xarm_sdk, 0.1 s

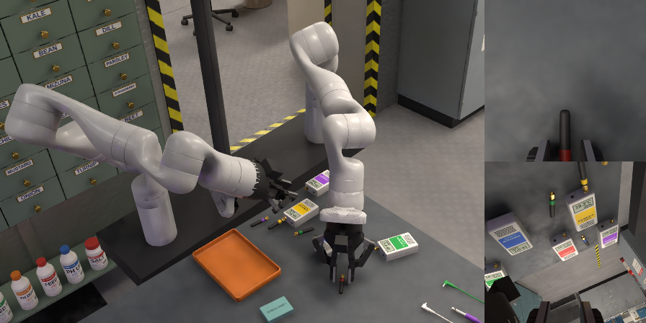R 485 -221 190, 0 75 -67, -89 30 34, 24. L 626 -199 27, 22 -30 -93, -80 -60 0, 23. Camera 1182 -837 971, -65 47 -60, 65 76 -10
right.set_servo_cartesian([484.7, -221.4, 189.9, 153.2, 41.8, -126.9])
right.set_gripper_position(237)
left.set_servo_cartesian([625.7, -198.6, 26.8, 179.8, -22.1, -53.1])
left.set_gripper_position(232)

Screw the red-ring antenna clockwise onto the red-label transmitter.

right.set_servo_cartesian([484.8, -221.3, 189.9, 153.2, 41.8, -126.9])
left.set_gripper_position(20)
